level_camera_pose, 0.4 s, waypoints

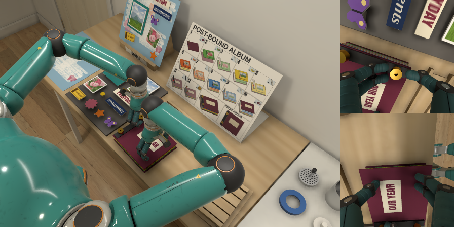R -51 914 556, -1 100 0, -75 -1 -66, 75, tips 0 -46 145, 12 45 146, -12 45 146. L -107 924 699, 0 100 0, 52 0 86, 31, tips 0 24 129, 12 -24 130, -12 -24 131. Base. Camera 963, 0 79 62, 100 -1 0
R487729389499600500425499434075t500500500i500500500m500500500 L473731425500600500552500586031t500500500i500500500m500500500 B500500500

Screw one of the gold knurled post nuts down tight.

R488731389500600501425501434071t500501500i500498501m500497501 L473731425500600500461500592020t500495500i500506500m500505500
